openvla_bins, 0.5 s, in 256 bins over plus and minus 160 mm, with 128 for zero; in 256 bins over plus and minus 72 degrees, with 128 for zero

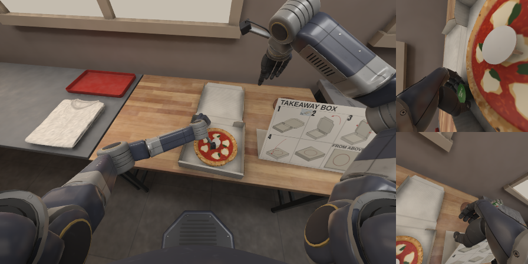R 240 -200 519, 0 58 81, 51 -70 50, 36, tips 15 22 124, 21 72 126, 4 72 125, -13 73 121, -28 75 109. L 1 -28 792, -42 17 89, -67 60 -43, 41, tips 15 -18 124, 21 -74 125, 4 -75 126, -13 -68 122, -28 -71 109. Base. Head 0 54. Camera 648, 0 -59 -81

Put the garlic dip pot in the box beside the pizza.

128 128 128 128 128 128 95 128 128 128 128 128 128 128 128 128 128 128 128 128 128 128 128 128 128 128 128 128 120 127 139 130 128 121 129 128 122 129 128 126 128 128 127 128 128 128 128 128 128
